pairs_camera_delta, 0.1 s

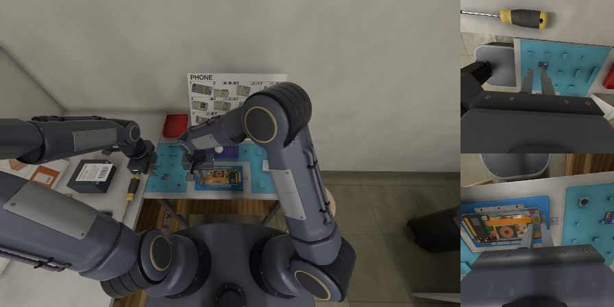R -118 84 722, 0 56 83, -100 -1 1, 15. L -296 65 664, 0 56 83, 1 -83 56, 16. Base. Head 0 56. Camera 1443, 0 -56 -83

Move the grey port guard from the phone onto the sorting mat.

R: position x=+10 y=-12 z=-11 rotation rx=-0.1 ry=+0.1 rz=+0.0 grip=-1 | L: position x=+0 y=+0 z=+0 | base forward=+0 left=+0 turn_left=+0.0
